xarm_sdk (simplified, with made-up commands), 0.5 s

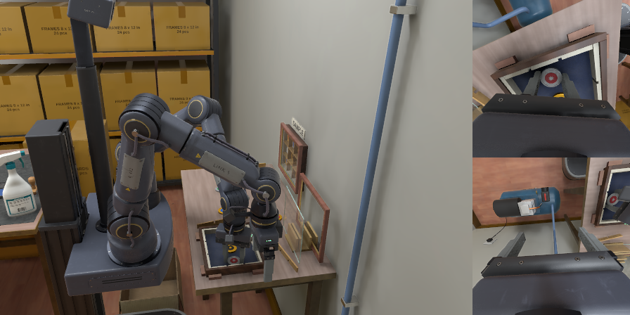R 399 -380 202, 0 0 -100, 0 100 0, 110. L 370 -147 19, 0 0 -100, -91 42 0, 42. Base. Camera 179 -1153 876, 17 89 -43, 98 -18 1
right.set_servo_cartesian([398.9, -379.8, 201.9, 180.0, -0.1, 179.9])
right.set_gripper_position(850)
left.set_servo_cartesian([369.5, -147.2, 18.9, -180.0, -0.1, -114.9])
left.set_gripper_position(328)
base.move(0.0, 0.0, 0.0)

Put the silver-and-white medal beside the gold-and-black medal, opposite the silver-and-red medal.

right.set_servo_cartesian([399.1, -379.8, 201.8, 180.0, -0.1, 179.9])
left.set_servo_cartesian([369.4, -146.5, 30.9, -180.0, 0.0, -114.9])
left.set_gripper_position(443)
